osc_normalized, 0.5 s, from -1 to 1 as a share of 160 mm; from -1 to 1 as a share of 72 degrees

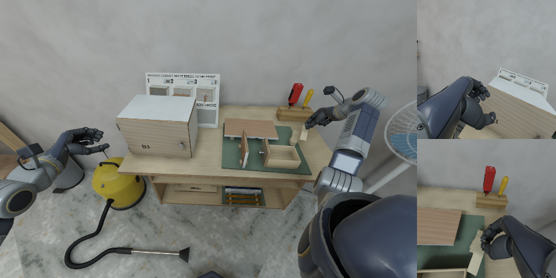R 487 -651 148, 20 37 -91, 69 -71 -14, 0, tips 15 43 123, 23 55 125, 7 52 126, -10 43 56, -22 42 51. L 579 170 246, 43 -76 -48, -90 -33 -29, 36, tips 15 -21 124, 21 -72 125, 4 -72 125, -12 -73 122, -27 -75 109. Base. Head -20 43. Camera 111 -29 598, 69 -25 -68, -34 -94 0

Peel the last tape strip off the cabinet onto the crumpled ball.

[0.056, -0.120, -0.049, 0.014, 0.005, 0.006, 1.00, -0.006, -0.030, 0.013, 0.006, 0.012, 0.007, 0.001, 0.012, 0.006, 0.000, 0.000, 0.000, 0.000, 0.000, 0.000, 0.056, -0.131, -0.049, 0.039, -0.077, -0.046, 0.26, 0.000, 0.000, 0.000, 0.000, 0.000, 0.000, 0.000, 0.000, 0.000, 0.000, 0.000, 0.000, 0.000, 0.000, 0.000, 0.000, 0.000, 0.000, 0.000, 0.000]
